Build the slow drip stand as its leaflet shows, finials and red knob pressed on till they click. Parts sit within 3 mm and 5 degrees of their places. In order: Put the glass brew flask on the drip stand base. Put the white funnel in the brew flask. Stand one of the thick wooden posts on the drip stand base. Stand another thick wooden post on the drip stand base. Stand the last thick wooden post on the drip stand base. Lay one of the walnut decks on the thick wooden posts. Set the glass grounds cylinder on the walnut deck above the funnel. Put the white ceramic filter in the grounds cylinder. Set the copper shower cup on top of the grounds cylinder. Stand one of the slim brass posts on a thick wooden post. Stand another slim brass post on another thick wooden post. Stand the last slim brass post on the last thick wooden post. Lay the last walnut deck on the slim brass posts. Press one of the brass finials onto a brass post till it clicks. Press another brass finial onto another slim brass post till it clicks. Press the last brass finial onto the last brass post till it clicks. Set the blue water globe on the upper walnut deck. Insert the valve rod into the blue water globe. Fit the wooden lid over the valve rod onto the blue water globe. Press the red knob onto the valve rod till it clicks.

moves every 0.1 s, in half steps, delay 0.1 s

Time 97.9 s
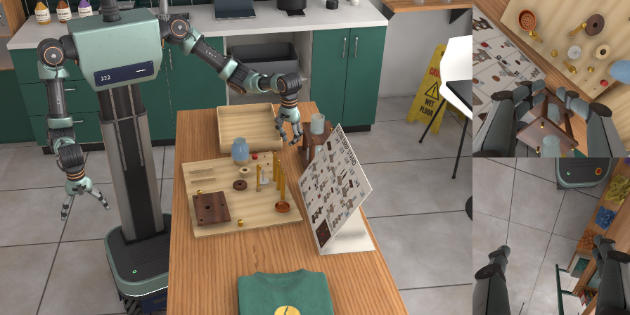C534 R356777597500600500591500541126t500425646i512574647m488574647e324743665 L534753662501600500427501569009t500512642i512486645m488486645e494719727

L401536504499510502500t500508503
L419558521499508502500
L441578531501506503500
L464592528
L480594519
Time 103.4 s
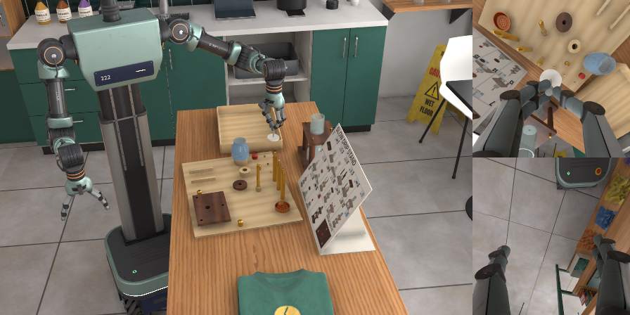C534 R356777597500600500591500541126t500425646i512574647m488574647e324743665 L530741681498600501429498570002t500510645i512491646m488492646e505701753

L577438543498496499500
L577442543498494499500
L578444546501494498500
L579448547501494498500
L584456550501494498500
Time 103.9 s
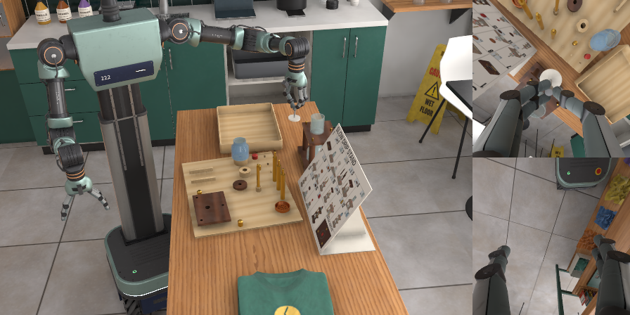C534 R356777597500600500591500541126t500425646i512574647m488574647e324743665 L550728691499600500426499567002t500510645i512491646m488492646e509687757

L586478551501494498500
L584500551501494498500
L563520540
L542532528
L520536513
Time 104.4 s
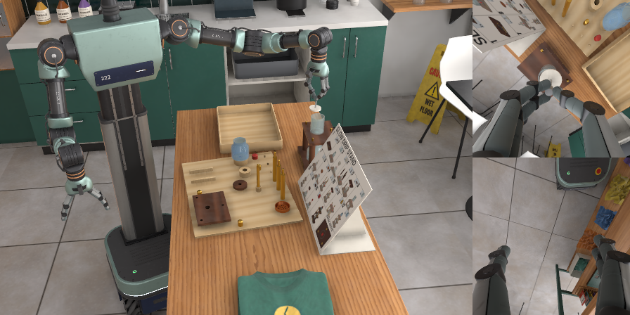C534 R356777597500600500591500541126t500425646i512574647m488574647e324743665 L572728703498600500423499564002t500510645i512491646m488492646e510688749

L504530505
L496520503
L495510502
L496504503
L497500501
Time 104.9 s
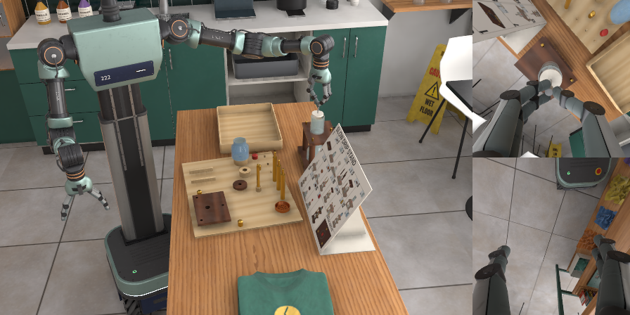C534 R356777597500600500591500541126t500425646i512574647m488574647e324743665 L573733704499600500423499564002t500510645i512491646m488492646e510690750

hold
hold
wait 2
L494496503
hold
hold
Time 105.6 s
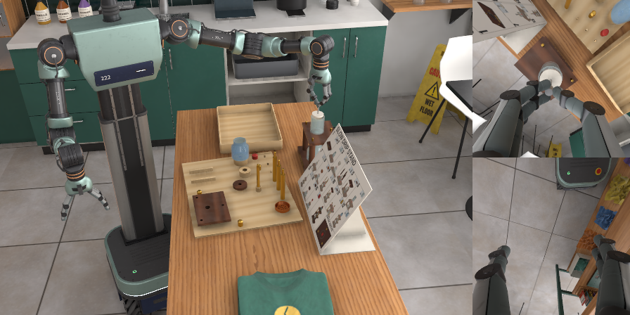C534 R356777597500600500591500541126t500425646i512574647m488574647e324743665 L573733704499600500423499564002t500510645i512491646m488492646e510690750

hold
hold
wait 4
L496496503497500496500
L495496504496498491500
L492498502496500491500
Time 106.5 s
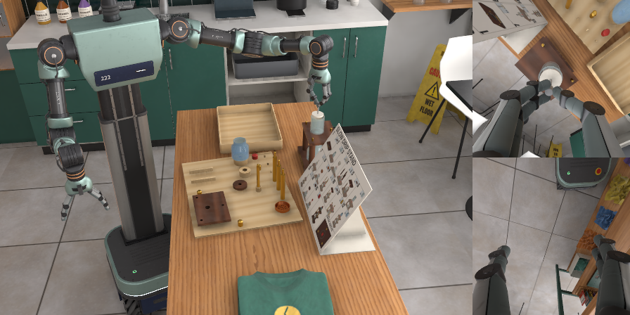C534 R356777597500600500591500541126t500425646i512574647m488574647e324743665 L572733704501600499423501564002t500510645i512491646m488492646e509689751

L490502501
L493504501
L497504501498500499500
L497504501
L496502503
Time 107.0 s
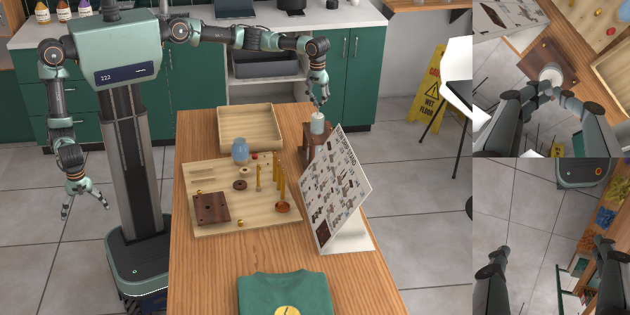C534 R356777597500600500591500541126t500425646i512574647m488574647e324743665 L572735704505600498423505564002t500510645i512491646m488492646e509686757

L496502503
L496504503
L496508503
L497510501
L497510501
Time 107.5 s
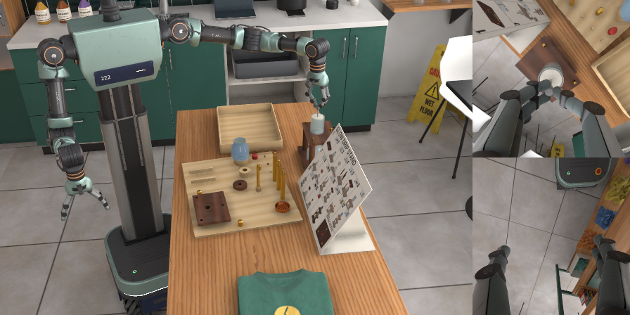C534 R356777597500600500591500541126t500425646i512574647m488574647e324743665 L572737704505600497423505564002t500510645i512491646m488492646e509687757

L495508502
L496508503
L496506503
L495506502
L496508503
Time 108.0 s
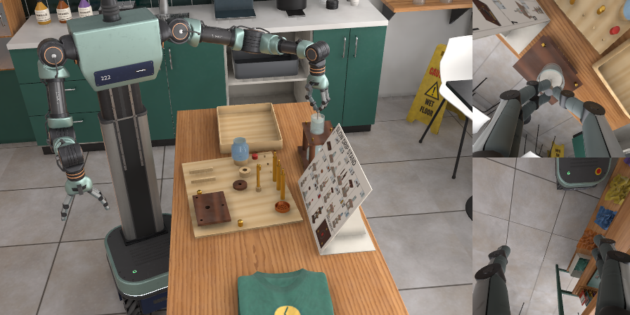C534 R356777597500600500591500541126t500425646i512574647m488574647e324743665 L572740704505600497423505564002t500510645i512491646m488492646e509688757

L497508501
L497508501
L496508503
L496510503
L495508502
